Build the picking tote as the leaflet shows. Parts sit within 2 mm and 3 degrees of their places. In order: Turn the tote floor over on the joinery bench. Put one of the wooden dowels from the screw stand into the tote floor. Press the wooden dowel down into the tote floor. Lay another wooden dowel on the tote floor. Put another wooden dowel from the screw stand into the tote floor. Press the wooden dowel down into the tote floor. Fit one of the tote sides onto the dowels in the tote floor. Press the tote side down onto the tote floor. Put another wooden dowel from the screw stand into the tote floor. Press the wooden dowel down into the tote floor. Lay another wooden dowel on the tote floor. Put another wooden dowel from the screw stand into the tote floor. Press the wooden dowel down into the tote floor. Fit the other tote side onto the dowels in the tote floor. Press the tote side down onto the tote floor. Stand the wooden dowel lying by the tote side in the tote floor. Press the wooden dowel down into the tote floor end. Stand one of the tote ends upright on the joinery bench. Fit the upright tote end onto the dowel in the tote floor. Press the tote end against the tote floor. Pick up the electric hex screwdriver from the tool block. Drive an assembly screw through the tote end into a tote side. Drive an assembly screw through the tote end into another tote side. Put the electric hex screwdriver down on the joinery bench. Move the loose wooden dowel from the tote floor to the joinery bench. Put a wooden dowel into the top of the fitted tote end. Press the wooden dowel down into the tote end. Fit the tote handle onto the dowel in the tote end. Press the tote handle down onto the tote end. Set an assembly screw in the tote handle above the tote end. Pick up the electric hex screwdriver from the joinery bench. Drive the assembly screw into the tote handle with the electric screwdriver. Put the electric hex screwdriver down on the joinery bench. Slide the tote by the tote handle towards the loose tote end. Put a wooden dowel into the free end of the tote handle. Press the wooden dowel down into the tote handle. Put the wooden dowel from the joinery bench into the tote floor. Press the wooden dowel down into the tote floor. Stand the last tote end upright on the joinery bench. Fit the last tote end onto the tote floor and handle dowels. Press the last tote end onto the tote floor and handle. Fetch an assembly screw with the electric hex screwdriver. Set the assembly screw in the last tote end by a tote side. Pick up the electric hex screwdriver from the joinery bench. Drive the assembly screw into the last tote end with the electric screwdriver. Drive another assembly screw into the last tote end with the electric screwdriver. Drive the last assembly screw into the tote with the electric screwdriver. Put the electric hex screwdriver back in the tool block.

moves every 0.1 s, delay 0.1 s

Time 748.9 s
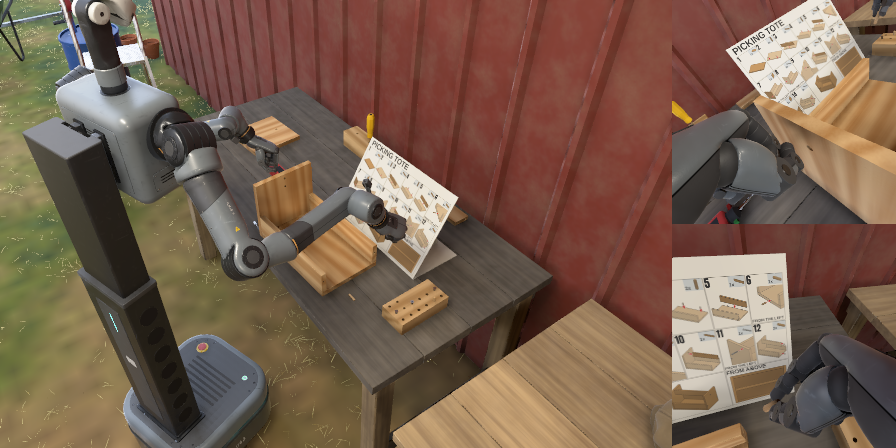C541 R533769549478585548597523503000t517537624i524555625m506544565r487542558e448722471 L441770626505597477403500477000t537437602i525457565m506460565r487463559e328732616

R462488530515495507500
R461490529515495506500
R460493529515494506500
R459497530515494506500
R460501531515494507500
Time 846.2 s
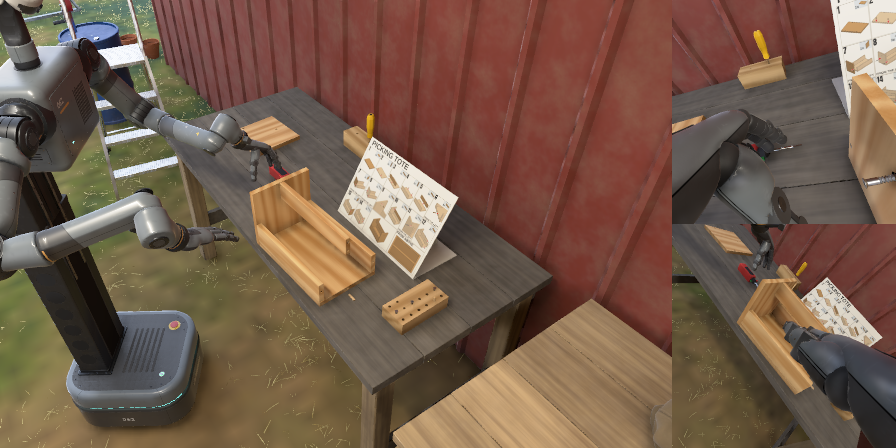C541 R413743491500600500555500583029t558603574i533643597m506653602r478644597e315703456 L438774633518595475438490422094t516508623i528400625m506395625r482396621e330732662

L503521545498506496500t500496500i500504500m500512500r501511500e486492522
L504520543499506496500t500499500i500501500m500501500e489490521
L505519543499507495500t500494500i500504500m500501500
L503520544499507496500t501500500i500499500
L503520545499506496500t500497500i500501500m500503500r500501500
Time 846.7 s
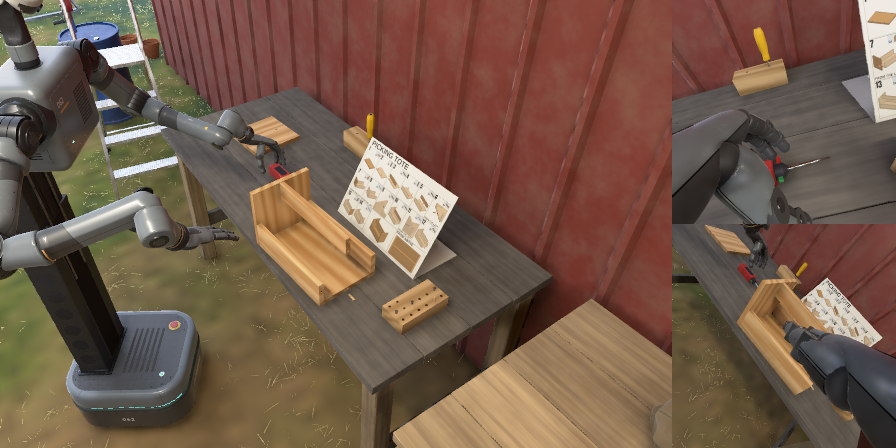C541 R413743492500600500555500583029t558603574i533643597m506653602r478644597e315703456 L440784657522593470428494431069t517494624i527411625m506407625r484411621e323727673

L504519543499506495500t500502500m500502500
L504520543498506496500t500499500m500501500
L504518540499506496500t500495500i500503500m500501500
L503511525t500501500i500501500m500503500
L501503508500501499500
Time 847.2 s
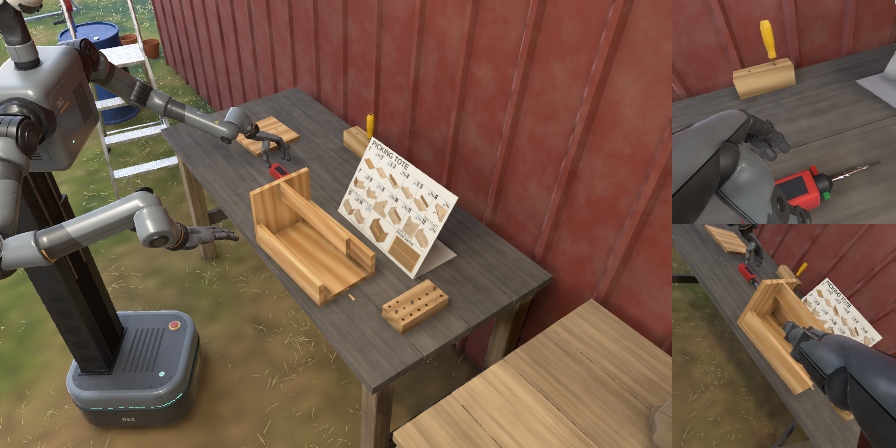C541 R413743492500600500555500583029t558603574i533643597m506653602r478644597e315703456 L442795681525590465420498440065t517492624i527412625m506409625r484412621e325722679

Li500499500
hold
hold
hold
hold
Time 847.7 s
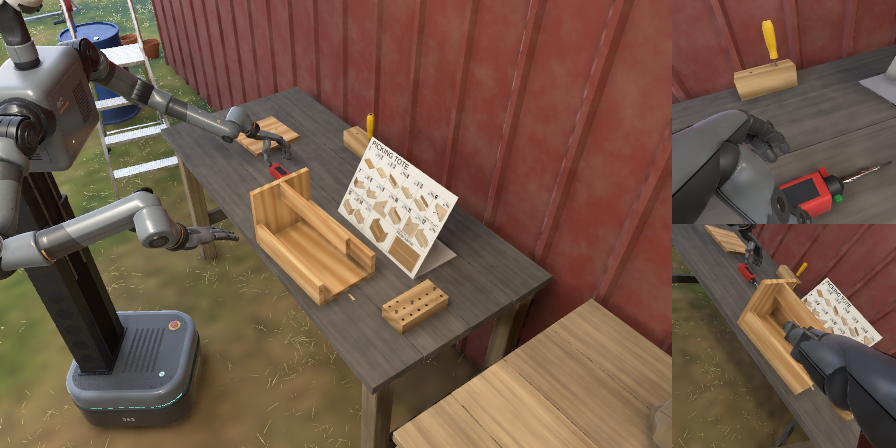C541 R413743492500600500555500583029t558603574i533643597m506653602r478644597e315703456 L442796683525590464419499441065t517494624i527413625m506412625r484412621e326721679

L501500500
hold
hold
hold
L499511501500500499500
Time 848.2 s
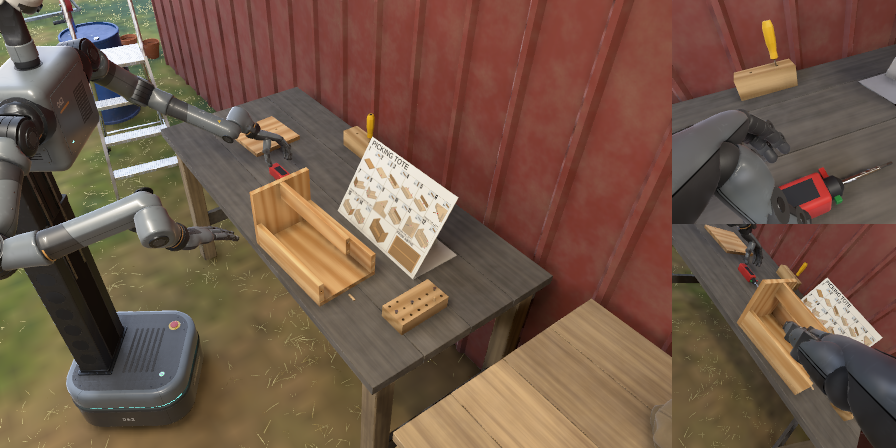C541 R413743492500600500555500583029t558603574i533643597m506653602r478644597e315703456 L442796683525590464419499441065t517494624i527412625m506412625r484412621e326721679

L499522501499501499500
L499524500499501499500
L500520500
L499517500500500499500
L500513500
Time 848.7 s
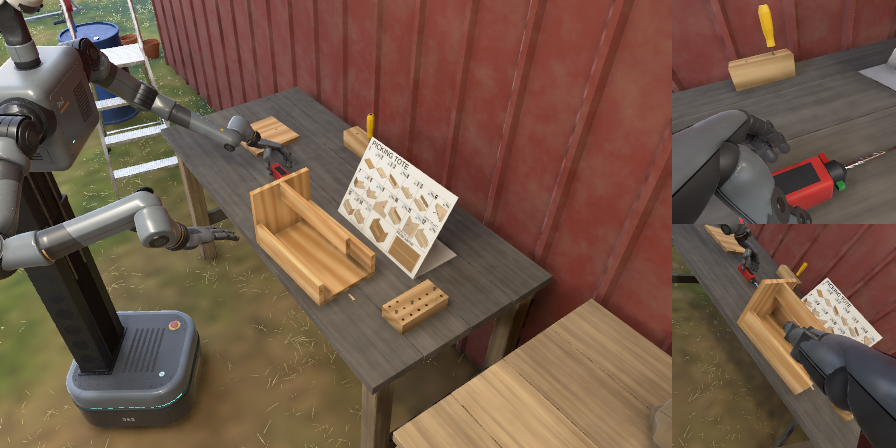C541 R413743492500600500555500583029t558603574i533643597m506653602r478644597e315703456 L442806683526589463419500442065t517494624i527412625m506412625r484412621e330724675

L500512500
L500511500
L500507500
hold
hold
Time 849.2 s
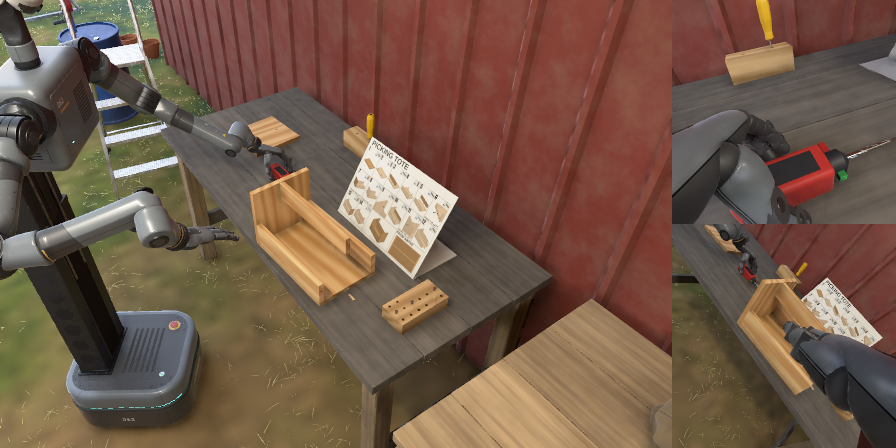C541 R413743492500600500555500583029t558603574i533643597m506653602r478644597e315703456 L442811683527589463419500442065t517494624i527412625m506412625r484412621e333725671

hold
Lt500497500i500505500m500505500r500505500
hold
Lt500497500i500505500m500505500r500505500
Lt500497500i500505500m500505500r500505500
Lt500497500i500505500m500505500r500505500
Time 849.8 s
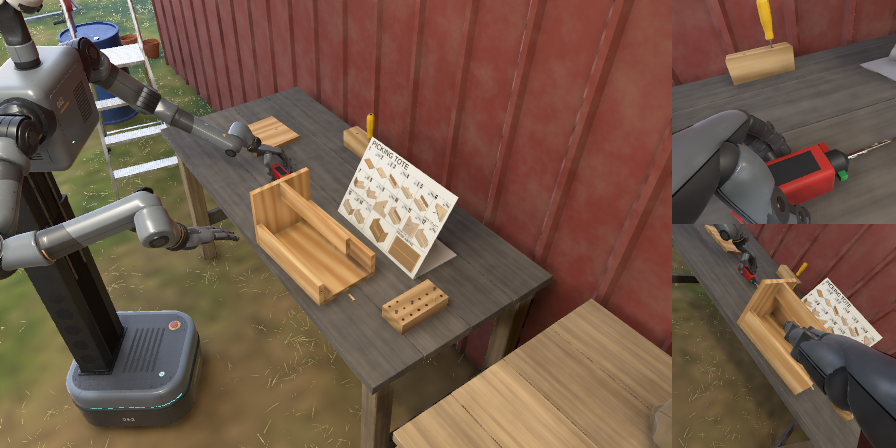C541 R413743492500600500555500583029t558603574i533643597m506653602r478644597e315703456 L442811683527589463419500442057t517491624i527418625m506417625r484417621e333725671

Lt500497500i500505500m500505500r500505500
Lt500496500i500505500m500505500r500505500
Li500505500m500505500r500505500
Lt500496500i500505500m500505500r500505500
Lt500495500i500501500m500501500r500505500
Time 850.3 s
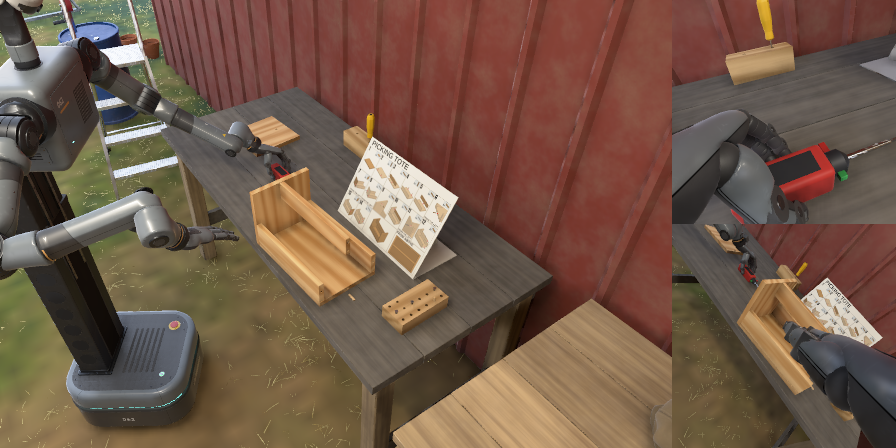C541 R413743492500600500555500583029t558603574i533643597m506653602r478644597e315703456 L442811683527589463419500442045t517486624i526425625m506425625r485425621e333725671

Lt500495500i500499500m500499500r500505500
Lt500495500r500505500
Lt500489498i499507499m500504499r500502500
Lt503468491i498520495m500511497r500505499
Lt505451478i498529490m500517494r501508498
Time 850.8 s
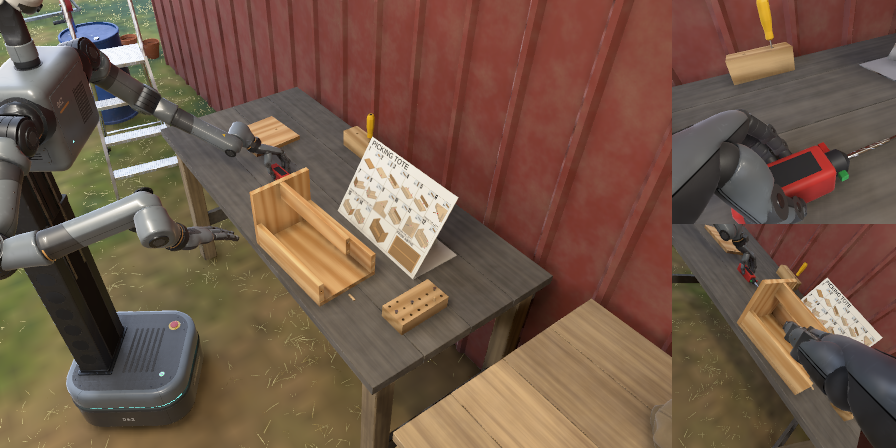C541 R413743492500600500555500583029t558603574i533643597m506653602r478644597e315703456 L442811683527589463419500442038t517482624i526427625m506427624r485429621e333725671

Lt506448474i497531488m500516494r501509497
Lt507447473i497533487m500518494
hold
hold
hold
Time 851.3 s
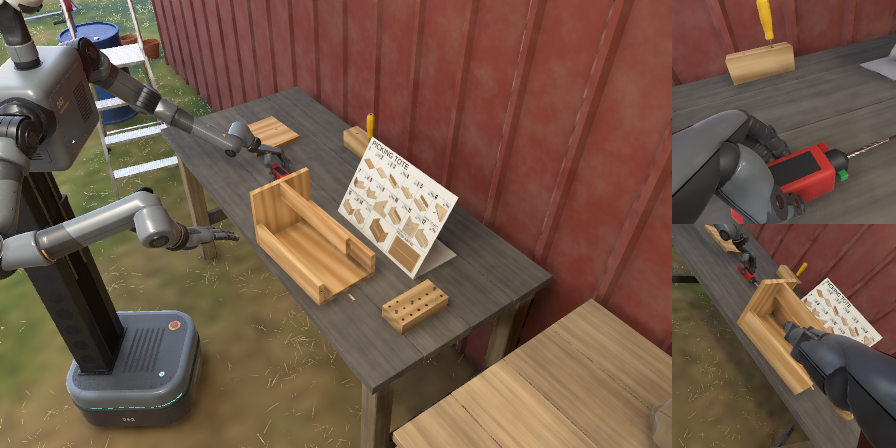C541 R413743492500600500555500583029t558603574i533643597m506653602r478644597e315703456 L442811683527589463419500442035t517480624i526428624m506428624r485429621e333725671

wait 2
L500496500
L500490500
L500481500e491494513
L500473500
L499465500
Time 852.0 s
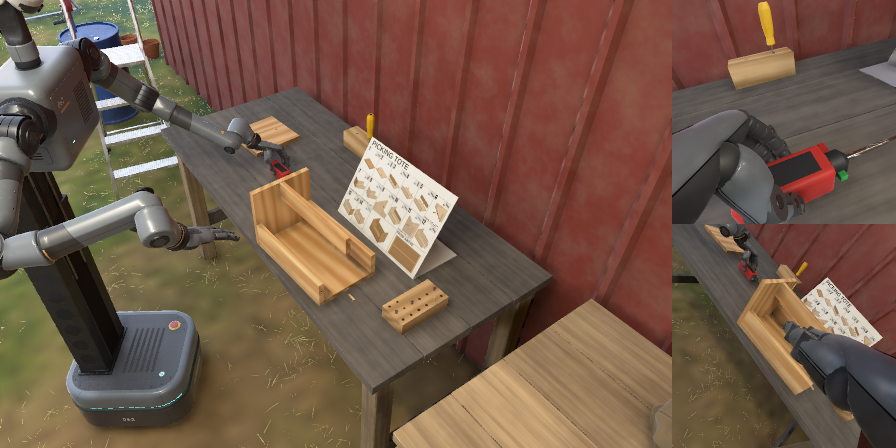C541 R413743492500600500555500583029t558603574i533643597m506653602r478644597e315703456 L442806683527589463419500442035t517480624i526428624m506428624r485429621e331724674

L499458500
L500465500
L500483499
hold
hold
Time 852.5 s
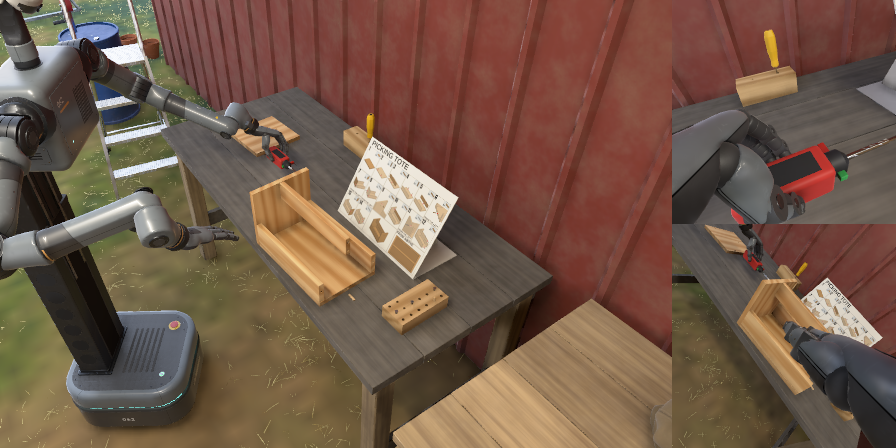C541 R413743492500600500555500583029t558603574i533643597m506653602r478644597e315703456 L442791683527589464419500442035t517480624i526428624m506428624r485429621e324719682

hold
L487480498
L475461497
L469453496
L469454495e467476523
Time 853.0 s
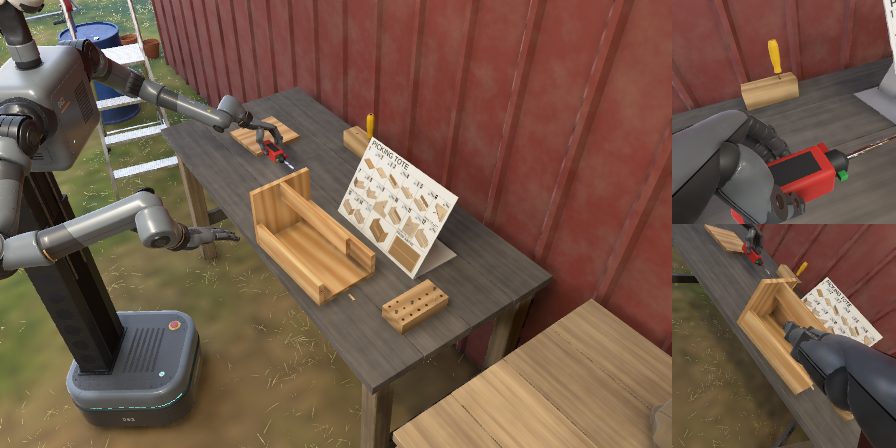C541 R413743492500600500555500583029t558603574i533643597m506653602r478644597e315703456 L436781682527589464419500441035t517480624i526428624m506428624r485429621e317717686

L470455495e469472522
L471455496e470469519
L471455496e471468516
L471454495e472466514
L470454495e473464512
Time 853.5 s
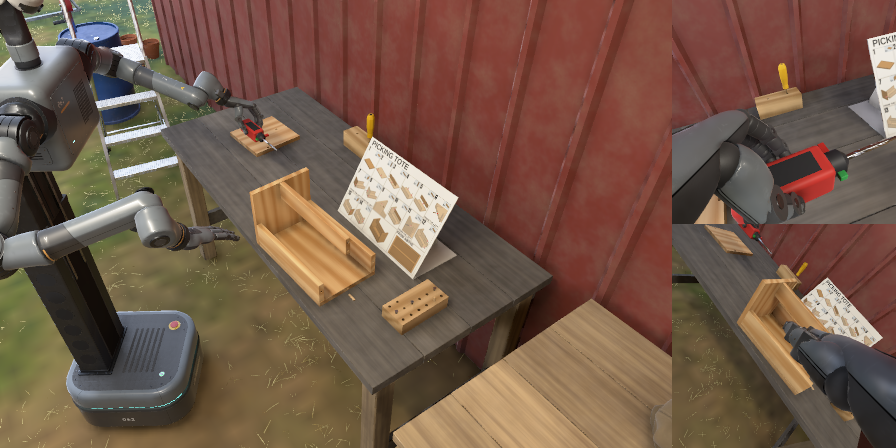C541 R413743492500600500555500583029t558603574i533643597m506653602r478644597e315703456 L420757680527589464419501442035t517480624i526428624m506428624r485429621e299702696

L472457495e475466508
L483474496e484478504
L495491498e495493501
L500499501e500497501
hold
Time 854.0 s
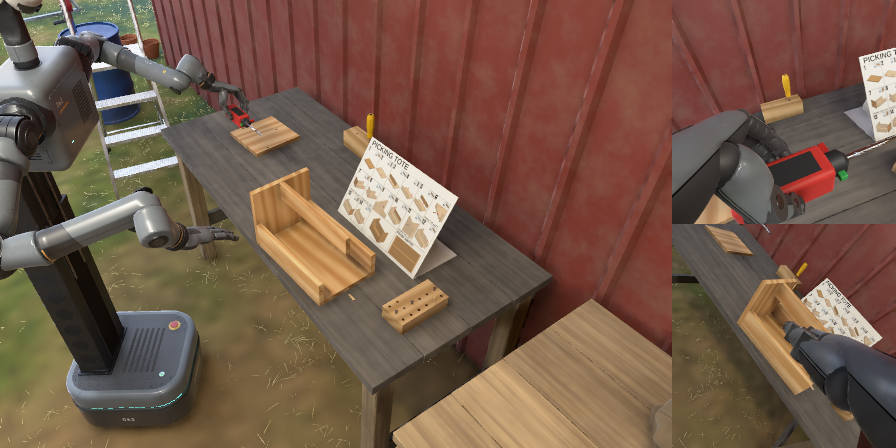C541 R413743492500600500555500583029t558603574i533643597m506653602r478644597e315703456 L410743677527589463419500442035t517480624i526428624m506428624r485429621e289690699

hold
hold
hold
L499498499
L499498499
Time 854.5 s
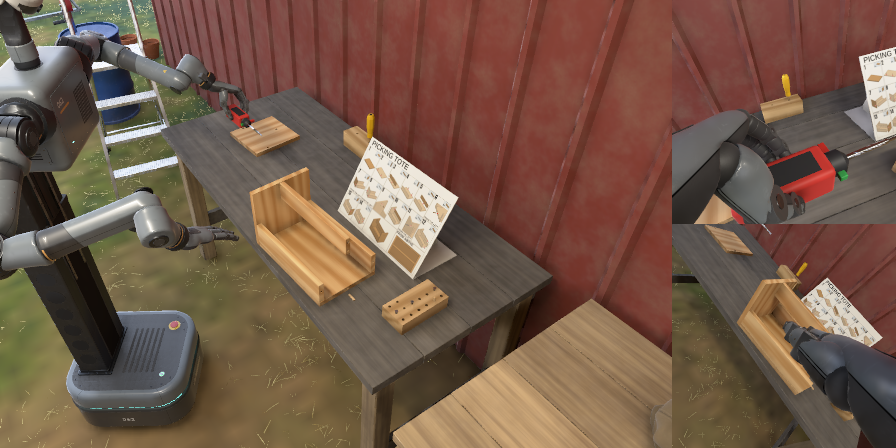C541 R413743492500600500555500583029t558603574i533643597m506653602r478644597e315703456 L410743678526589463418500442035t517480624i526428624m506428624r485429621e289689700

hold
hold
hold
B501500498
B505500492
B511500482
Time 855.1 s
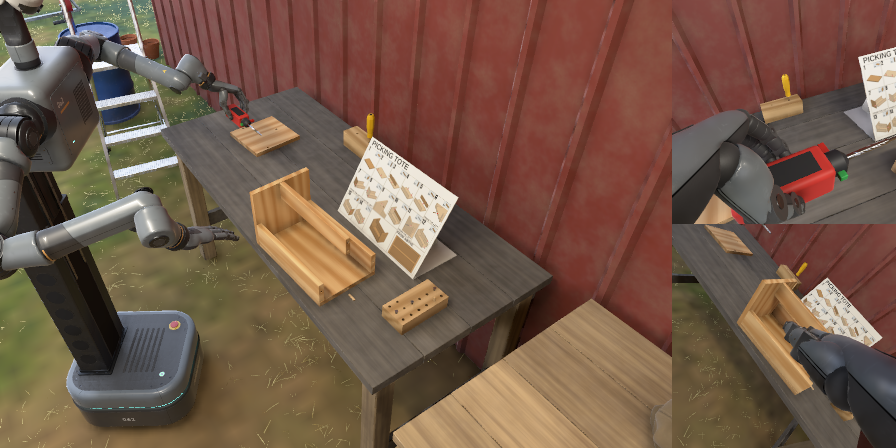C541 R413743492500600500555500583029t558603574i533643597m506653602r478644597e315703456 L410743677526589463418500442035t517480624i526428624m506428624r485429621e289689700

B517499469
R502501499 L503500499 B523499455
B528498445
R501501497 L502499498 B533497436
L501499498 B538496428
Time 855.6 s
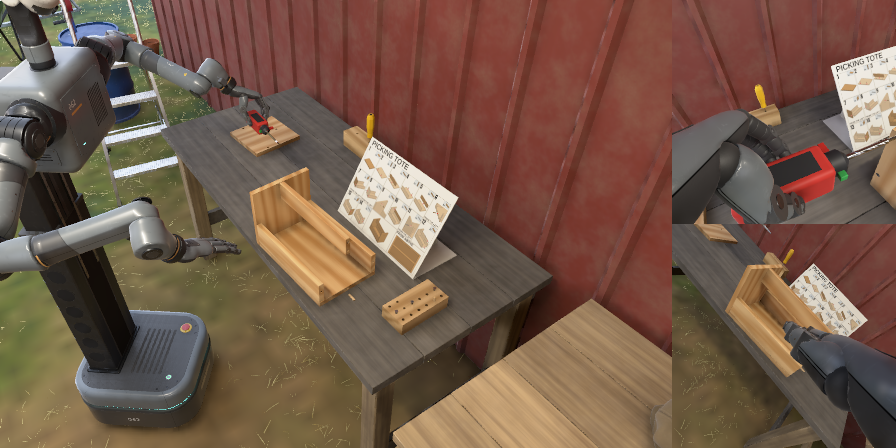C541 R415743478500600500564500577029t558603574i533643597m506653602r478644597e314703454 L433743663522589460412500452035t517480624i526428624m506428624r485429621e310689699

R499501498 L501499498 B541496425
L501499498 B545495422
B548495419
B550494416
B551494416
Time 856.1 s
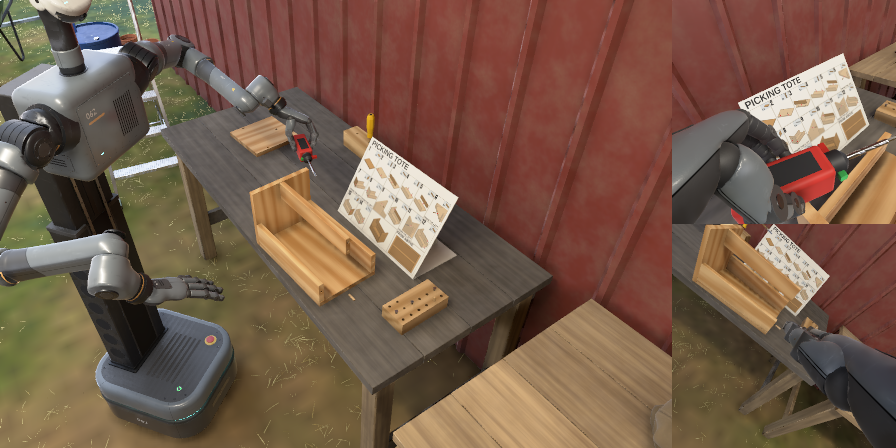C541 R407743446500600500583500556029t558603574i533643597m506653602r478644597e304703450 L476743619510589456403500477035t517480624i526428624m506428624r485429621e366689688

B551494417
B552494420
B551494421
B550494425
B547495430
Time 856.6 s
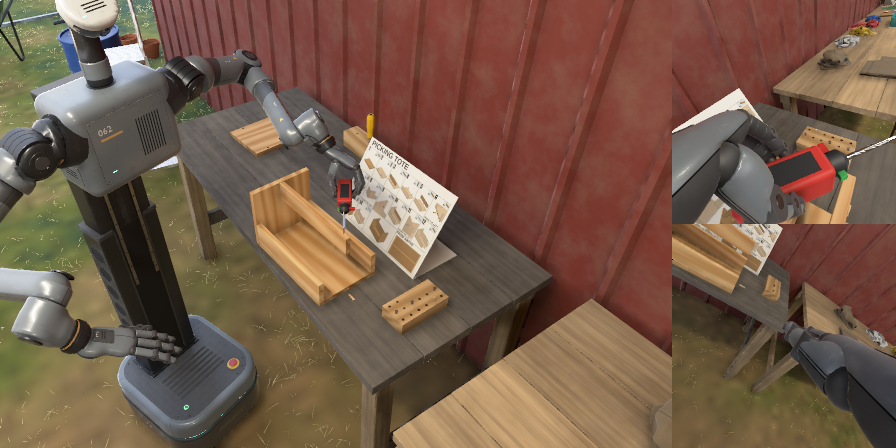C541 R388743412500600500596500527029t558603574i533643597m506653602r478644597e292703450 L508743554496589455400500510035t517480624i526428624m506428624r485429621e426689655

B544495436
B541496441
R498499501 Lt509447473r500508498 B537496446
B532496453
L499498502 B528497460
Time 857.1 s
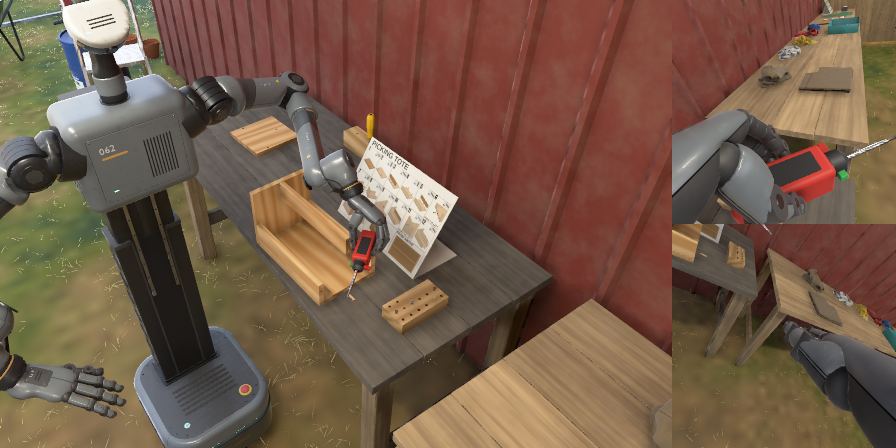C541 R367743391500600500600500502029t558603574i533643597m506653602r478644597e283703451 L518743498485589458406500534035t517480624i526428624m506428624r485429621e465689615

R499499501 L499498502 B522497472
R500499502 L499498503 B517498482
B511498490
R501498503 L500498504499499500500 B505498497
B500498503
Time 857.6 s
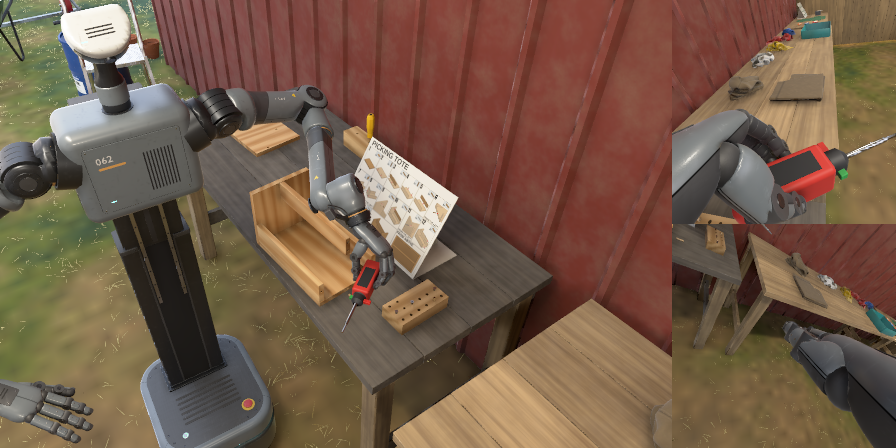C541 R358743383500600500600500492029t558603574i533643597m506653602r478644597e279703452 L519743475481589459410500543035t518480624i526428624m506429624r485429621e479689593

R499499502 B499498508
B500498513
B500498519
L500499500 B500498528
R501500499 B500498536
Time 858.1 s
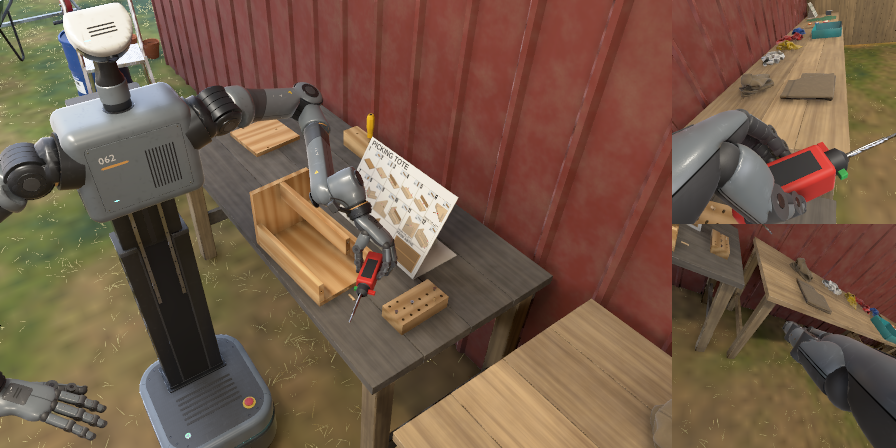C541 R366743383500600500600500498029t558603574i533643597m506653602r478644597e283703448 L521743484483589458407500537035t518480624i526428624m506429624r485429621e476690597

R501499501 B500498543
L500499502 B500498549
B500498554
R500500500 B501498559
L500499500t506447473 B501498564
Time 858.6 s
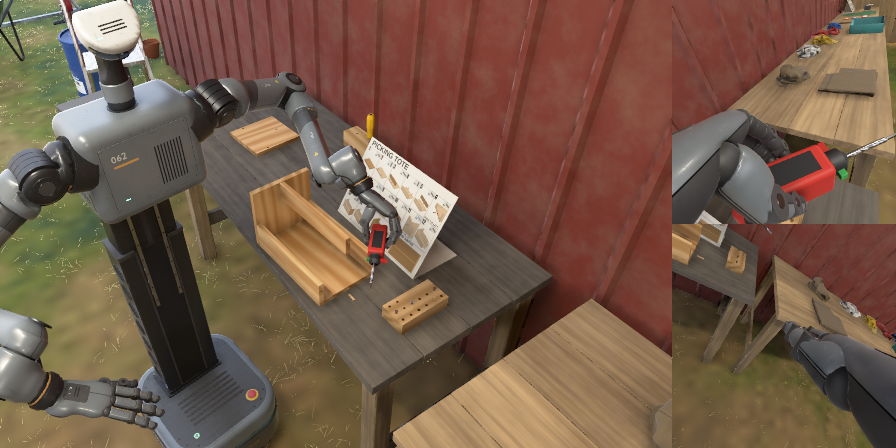C541 R393743384500600500599500516029t558603574i533643597m506653602r478644597e298703434 L527743513491589455402500520035t518480624i526428624m506429624r485429621e463690615

B501498569
L500499501 B500498574
R500499501 B500498577
B501498580
B501498581
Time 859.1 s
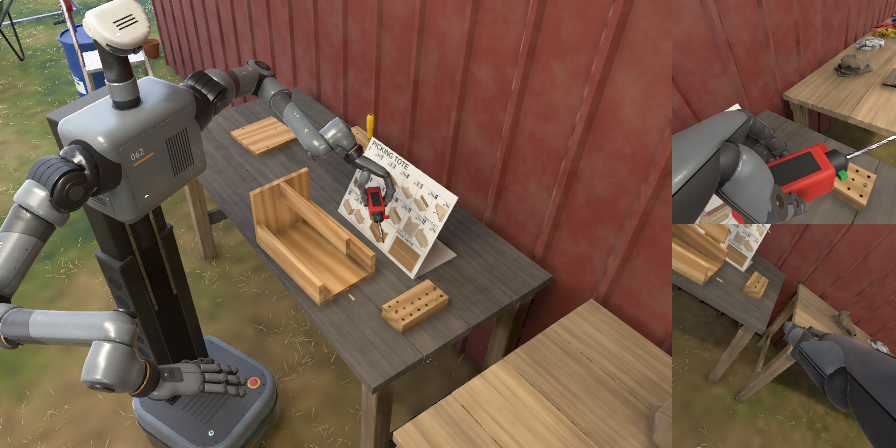C541 R432743396500600500591500542029t558603574i533643597m506653602r478644597e326703418 L527743556504589455400500493035t517480624i526428624m506428624r485429621e438689636

R500500500 L499499500 B501498583
B500498584
B500498585
B501498584
B501498582
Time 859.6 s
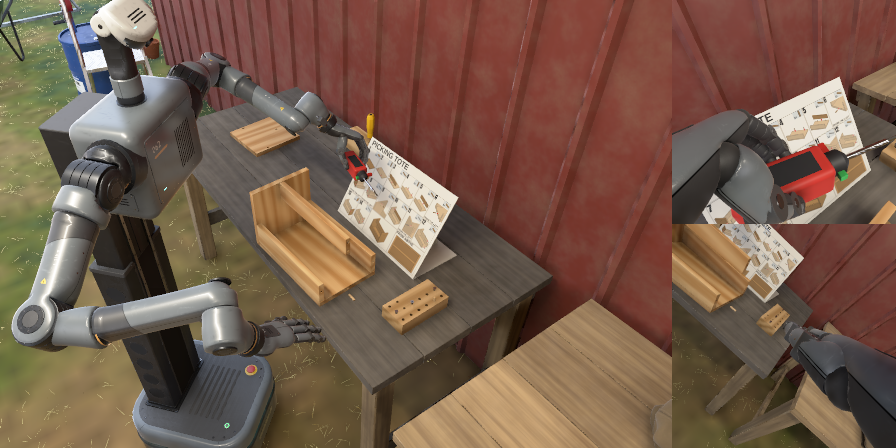C541 R471743422500600500573500568029t558603574i533643597m506653602r478644597e364703410 L511743603517589458408500462035t517480624i526428624m506428624r485429621e401689651

B501498581
B501498579
B501498575
B501497572
B501497568
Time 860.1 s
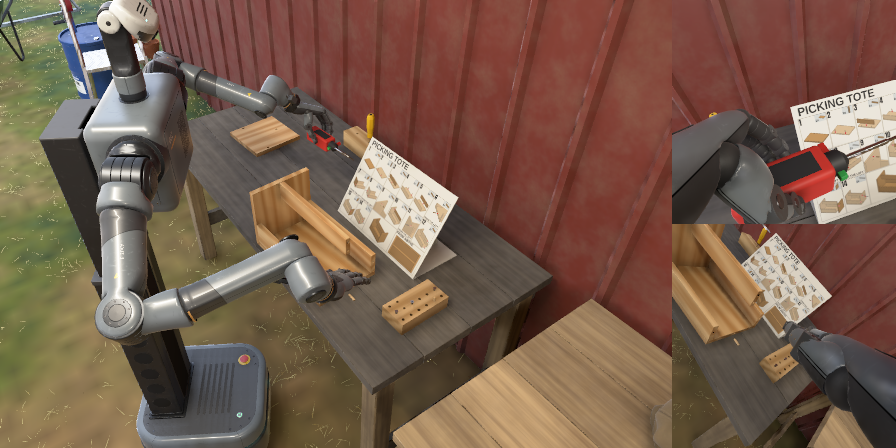C541 R499743457500600500550500587029t558603574i533643597m506653602r478644597e401703413 L483743641529589465423500436035t517480624i526428624m506428624r485429621e364689655

R499500499 B502497563
L500498499 B502497558
B502497553
L501499499 B502497548
R499499499 B503497541
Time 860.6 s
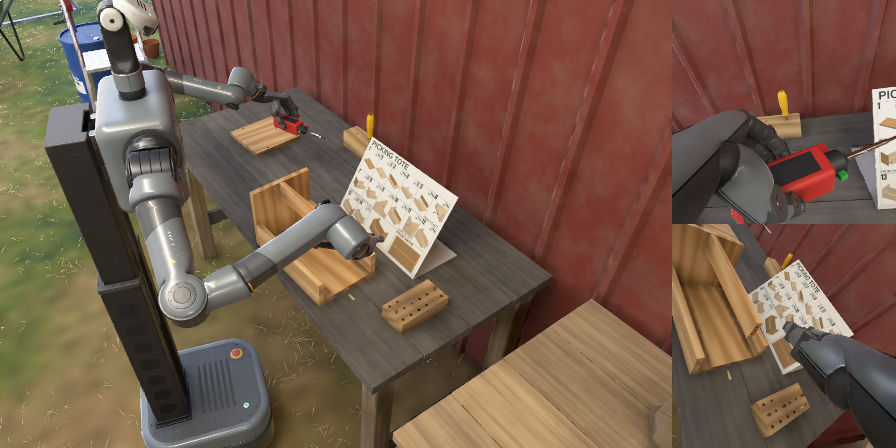C541 R512743487500600500529500596029t558603574i533643597m506653602r478644597e427703423 L455743664536589473439500420035t517480624i526428624m506428624r485429621e334689650

B503497535
R500500499 B502497529
B502497523
R499500498 L500498499 B502497515
L501498498 B501497507
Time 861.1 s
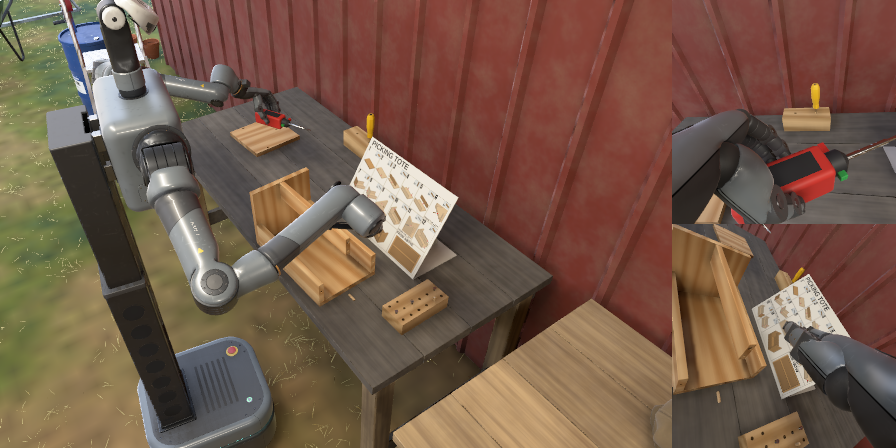C541 R517743503500600500518500598029t558603574i533643597m506653602r478644597e440703431 L440743673539589477449500414035t517480624i526428624m506428624r485429621e320690645

hold
R500500499
hold
hold
hold
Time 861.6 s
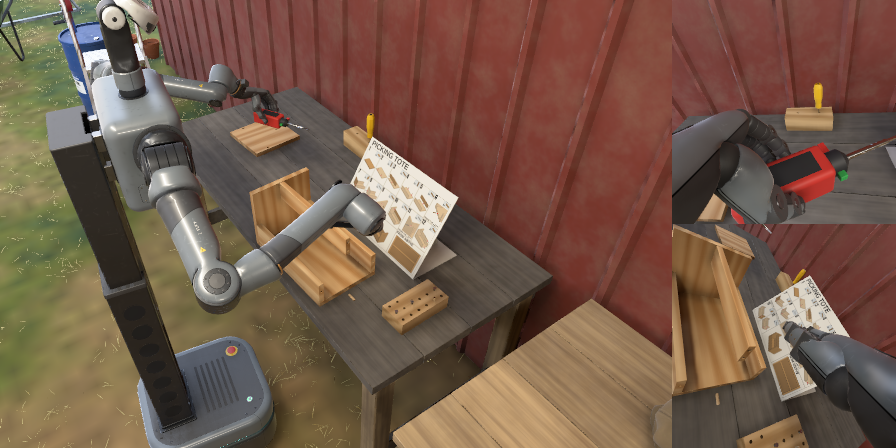C541 R517743504500600500517500599029t558603574i533643597m506653602r478644597e441703432 L439743673539589477449500414035t517480624i526428624m506428624r485429621e319690644

hold
hold
B500500500
Rt512491505i499495506m500497502
Rt523465522i498483516m500487511r501494506
Rt512435540i497471523m500472519r502482515
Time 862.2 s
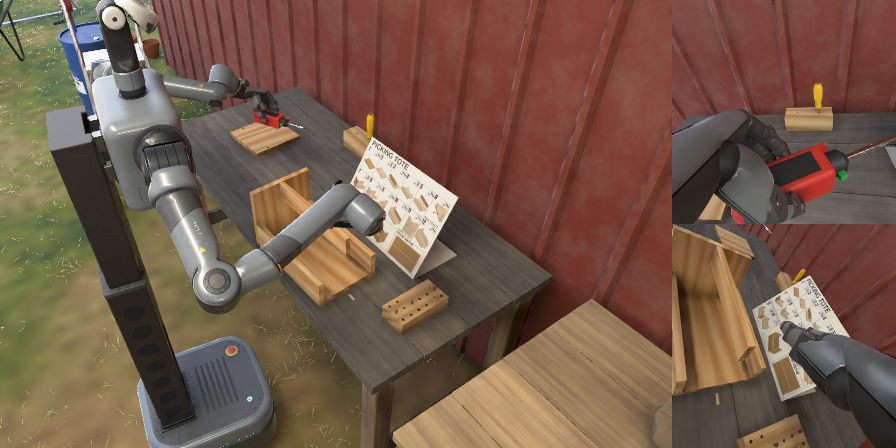C541 R517743504500600500517500599030t565598577i533640600m506650604r478644597e441703432 L439743673539589477449500414035t517480624i526428624m506428624r485429621e319690644

Rt475414544i497472519m500463518r503476518
Rt441418527i498479511m500471511r503472516
Rt446447510m500482504r502480510
Rt468472498r501488505
Rt488489497
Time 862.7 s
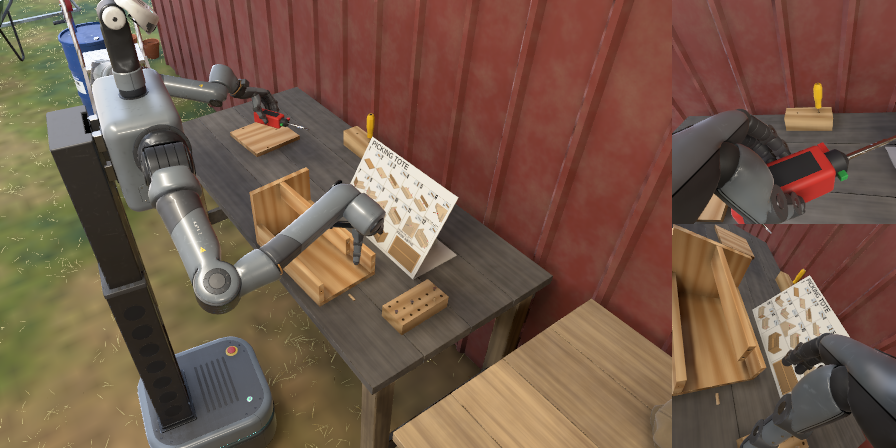C541 R517743504500600500517500599096t524494624i529606623m506609624r482610620e441703432 L439743673539589477449500414035t517480624i526428624m506428624r485429621e319690644

hold
hold
R500482500t499503501i499493502m500497500r500497500 L489514489500506500500
R500464500t500504502m500495500r500495500 L478528478500512500500
R498458499t500504501m500495500 L472534474500513500500
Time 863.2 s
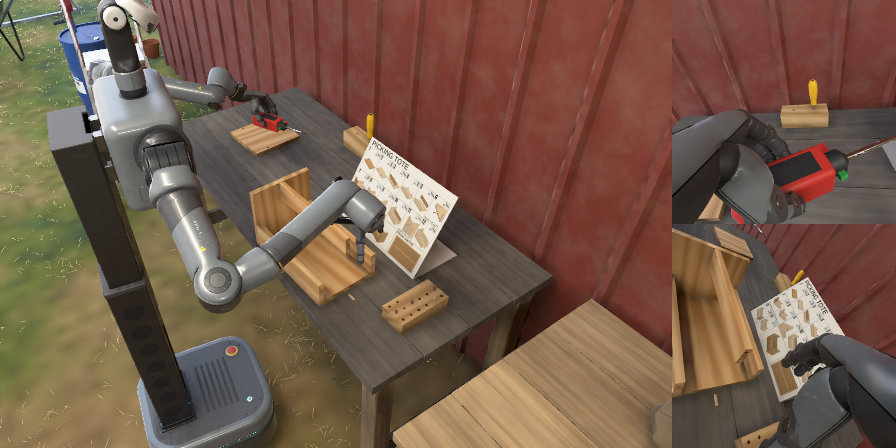C541 R517736504500600500517500599096t517490623i529601625m506604625r482604621e443701431 L435749668537589474442500419035t517480624i526428624m506428624r485429621e316689641

R498462499t500504501i500498500m500495500r500496500 L472533474500513500500
R498470501501500500500t500506501i500498500m500499500r500497500 L474534474499514500500
R499478502502501499500t500513502i500494501m500498500 L475534475499514500500
R498483503503501499500t500501500i500501500 L475534475499513500500
R496484504505501498500 L477531476500512500500
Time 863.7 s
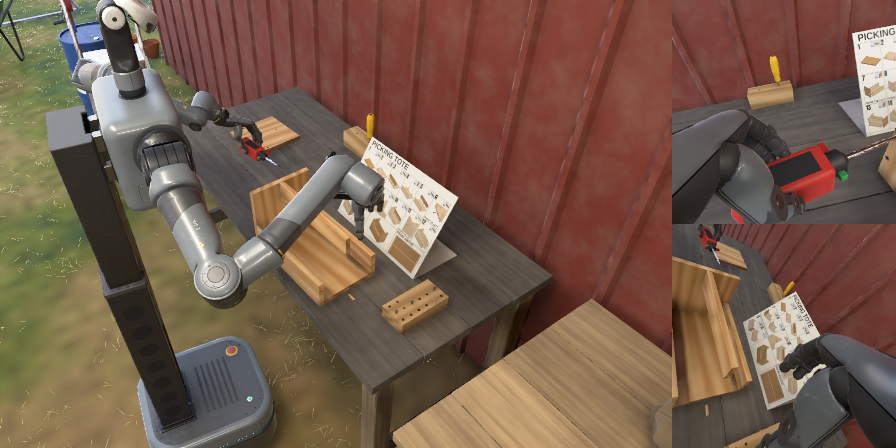C541 R516720505501600503518497598081t517500625i528596625m506600625r483600621e444697430 L421768654529589465423500436035t517480624i526428624m506428624r485429621e309686636

R493485504506502497500 L484519485500508500500
R491487505507503497500 Lt509447473m500518493r500507499
R491489508509503496500
R490491510511503495500 L501499500
R488493510512503495500
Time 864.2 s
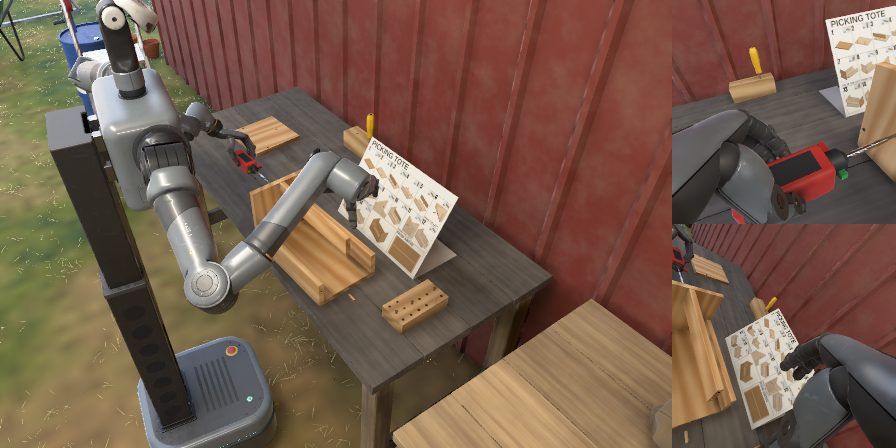C541 R512714509508598516522483596088t517495624i528599625m506600625r483600621e439701430 L417773650527589463419500441035t518480624i526428624m506429624r485429621e309685636

R487494511513504495500
R485496512514504494500
R483498514515505493500
R483500515516505492500
R484501514516505492500e462520510
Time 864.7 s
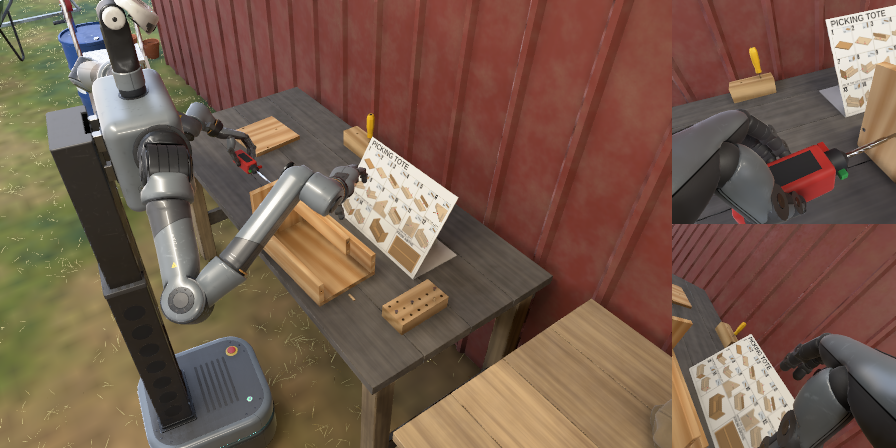C541 R505711517522589540526455586088t517495624i528599625m506600625r483600621e424713432 L417773650527589463419500441035t518480624i526428624m506429624r485429621e309686636

R488502511512504494500e471499495
R492502507508502497500e483477480
R493501503506500497500e492448465
R494500503506500496500e502415455
R493504508507502497500e513403463
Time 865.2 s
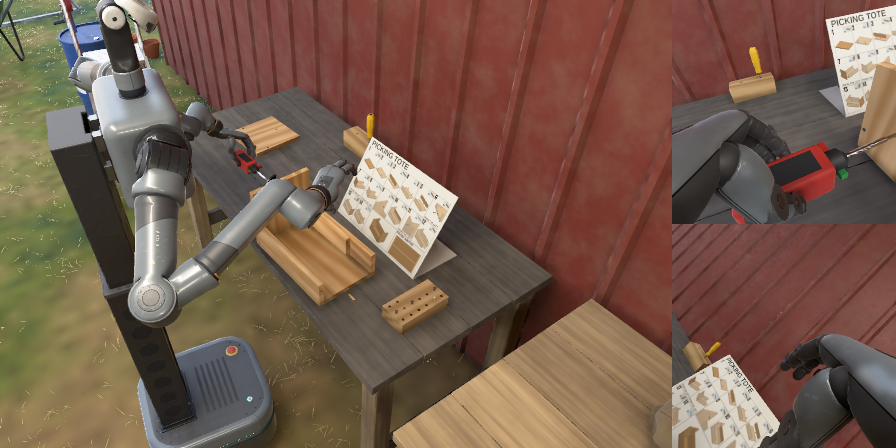C541 R499711522532578554525438575088t517495624i528599625m506600625r483600621e411706425 L417773650527589463419500441035t518480624i526428624m506429624r485429621e309685636

R490508512510504497500e511439484
R489511513512505495500e499491498
R489512511513505494500e486530506 Lt506447473r500508498
R488512510512504494500e475550513
R488514510511503495500e468558521
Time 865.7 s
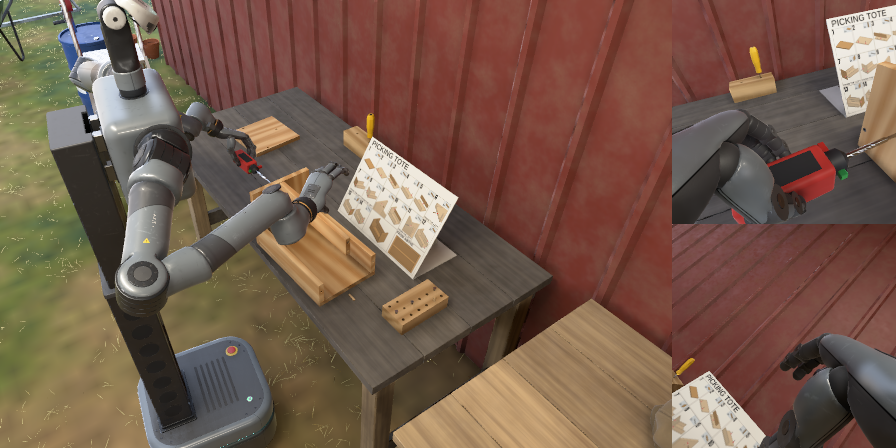C541 R494716528542563565524423558088t517495624i528599625m506600625r483600621e412686417 L417773650527589463419500441035t517480624i526428624m506429624r485429621e309686636

R488517510511503495500e464559530
R489519511510502495500e462553537
R490520511509502496500e463545542
R491523509509503497500e466537544
R491525508509503497500e469530544
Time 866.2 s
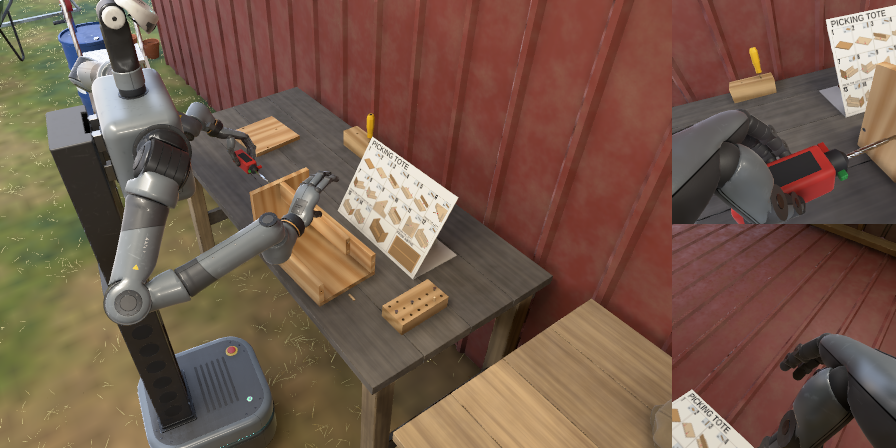C541 R489725534551545573519411541088t517495624i528599625m506600625r483600621e392715434 L417773650527589463419500441035t517480624i526428624m506429624r485429621e309685636

R492526507508502496500e475523542
R493529507507502497500
R493533507507502497500
R493537507507502497500
R492539508507502497500e496513535
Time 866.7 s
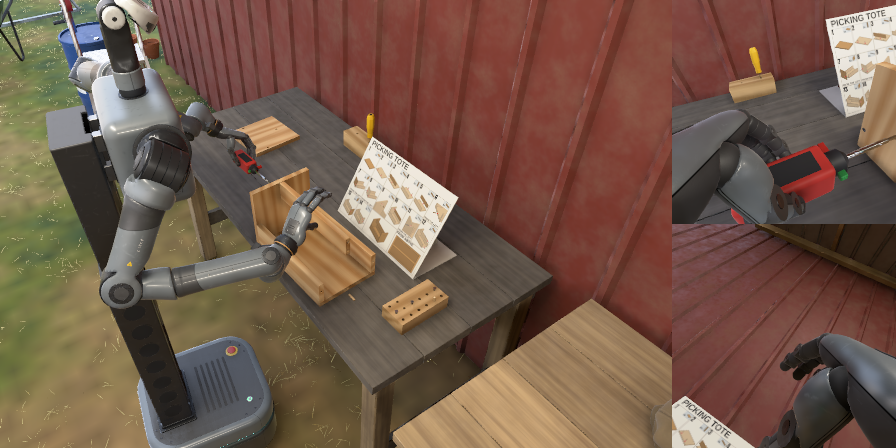C541 R485741538558529576515404526088t517495624i528599625m506600625r483600621e378728458 L417773650527589463419500441035t517480624i526428624m506429624r485429621e309686636

R492542508507502497500e501512532
R493542507508502497500e506511531
R492541507508502497500e512511527
R492541509508502497500e519511517
R493538508507502497500e524510507
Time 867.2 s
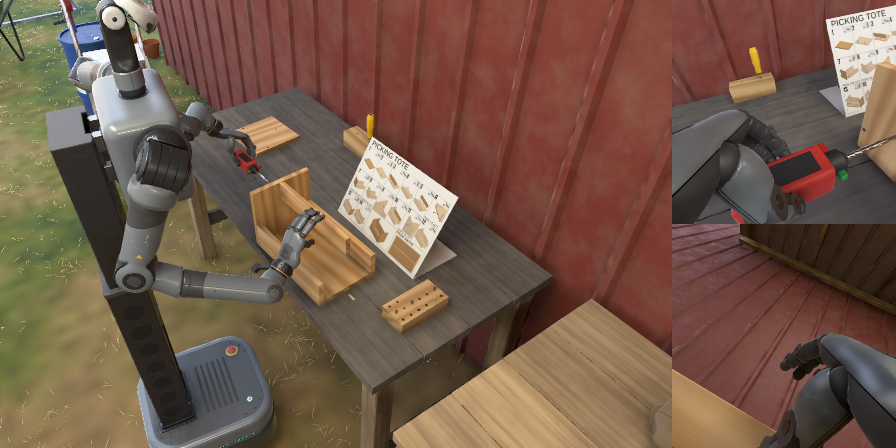C541 R480763543563514577509401510088t517495624i528599625m506600625r483600621e379735477 L417773650527589463419500441035t517480624i526428624m506429624r485429621e309686636

R496523504e516506502
R499508500501500500500e505502500
R500500499500500500500e500500499
hold
hold
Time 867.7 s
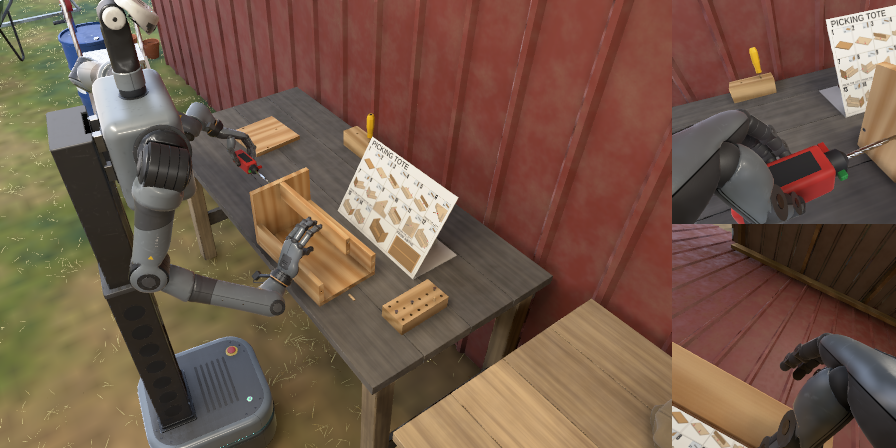C541 R479770545564508576506400505088t517495624i528599625m506600625r483600621e386738479 L417773650527589463419500441035t517480624i526428624m506429624r485429621e309686636

hold
hold
L501499500
L501499500
hold
